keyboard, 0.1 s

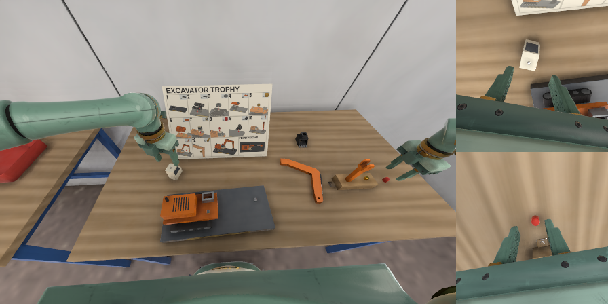R 641 499 304, 0 100 0, 8 0 -100, 42. L -213 433 314, 0 100 -1, 96 -1 -27, 59. Base. Camera 555, 0 78 63, 100 0 0

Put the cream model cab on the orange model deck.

L> a1 f2 w2
